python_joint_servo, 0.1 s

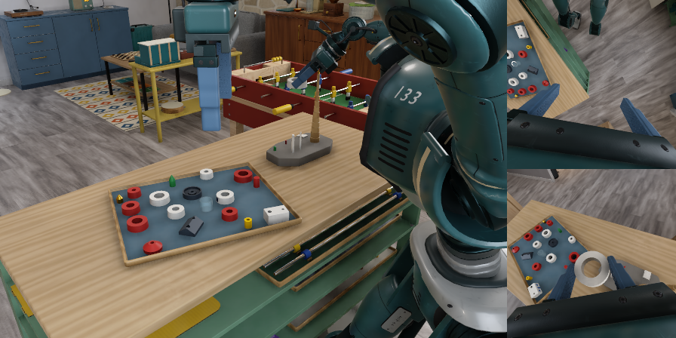R joints 85 140 -79 124 -75 49 -12, 254 -561 284, 70 -9 -71, -12 -99 1, 57. L joints 148 35 -115 96 -44 98 -126, 383 163 452, 0 0 -100, 0 100 0, 110. Torso joints 429. Base. Camera 308 679 622, 6 -89 -45, -100 -6 -1
right.servo_j([1.485, 2.449, -1.387, 2.165, -1.311, 0.862, -0.201])
right.gripper.move(0.057)
left.servo_j([2.582, 0.613, -2.009, 1.679, -0.768, 1.711, -2.204])
left.gripper.move(0.110)
torso.move(0.429)
base.move(0.000, 0.000, 0.000)

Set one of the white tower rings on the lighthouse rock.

right.servo_j([1.375, 2.503, -1.314, 2.142, -1.446, 0.811, 0.108])
right.gripper.move(0.047)
